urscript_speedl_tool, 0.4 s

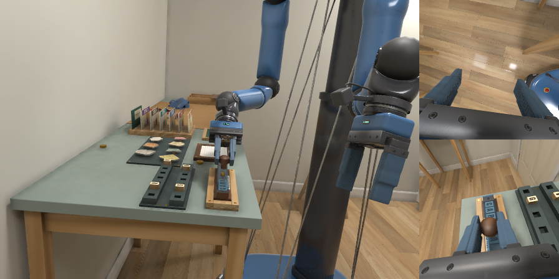R 58 257 793, -3 58 -81, -100 0 4, 29. L 267 188 473, -23 95 -23, -5 23 97, 94. Base. Camera 348, 2 25 97, 100 -7 0

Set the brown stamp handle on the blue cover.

speedl(in_tool([-0.017, 0.000, 0.013, 0.00, 0.00, 0.00]), a=5) # right
rq_move(255) # right
speedl(in_tool([0.000, 0.000, 0.000, 0.00, 0.00, 0.00]), a=5) # left
rq_move(0) # left
set_base([0.000, 0.000, 0.000])
